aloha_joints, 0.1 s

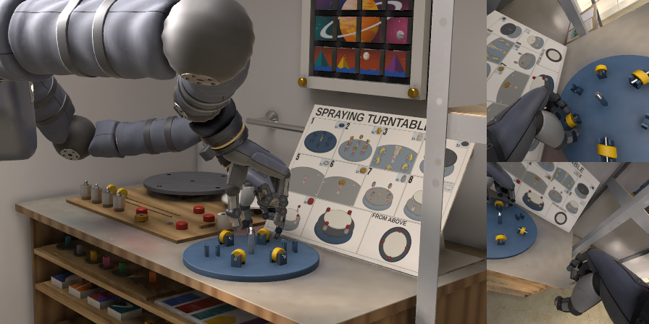R joints 94 54 -113 133 -141 67 -94, 451 -160 151, 0 0 -100, 99 14 0, 36, tips 15 12 124, 15 81 125, 6 44 74, -10 40 66, -21 39 60. L joints 33 34 -41 92 47 -61 -2, 576 161 36, 0 0 -100, -81 59 0, 21, tips 15 -22 124, 15 -72 125, 6 -44 71, -10 -40 63, -22 -40 56. Torso joints 709. Base. Camera 61 -1266 461, 31 93 -18, 95 -31 1
[0.580, 0.590, -0.708, 1.608, 0.818, -1.065, -0.032, 0.22, 0.015, -0.022, 0.124, 0.015, -0.072, 0.125, 0.006, -0.044, 0.071, -0.010, -0.040, 0.063, -0.022, -0.040, 0.056, 1.643, 0.934, -1.976, 2.320, -2.457, 1.162, -1.636, 0.37, 0.015, 0.012, 0.124, 0.015, 0.081, 0.125, 0.006, 0.044, 0.074, -0.010, 0.040, 0.066, -0.021, 0.039, 0.060, 0.709, 0.000, 0.000, 0.000]

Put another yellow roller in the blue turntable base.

[0.595, 0.605, -0.696, 1.646, 0.825, -1.105, -0.006, 0.24, 0.015, -0.021, 0.124, 0.015, -0.074, 0.125, 0.006, -0.044, 0.073, -0.010, -0.041, 0.065, -0.021, -0.040, 0.058, 1.643, 0.934, -1.976, 2.320, -2.458, 1.162, -1.636, 0.38, 0.015, 0.012, 0.124, 0.015, 0.082, 0.125, 0.006, 0.044, 0.074, -0.010, 0.040, 0.066, -0.021, 0.039, 0.060, 0.709, 0.000, 0.000, 0.000]
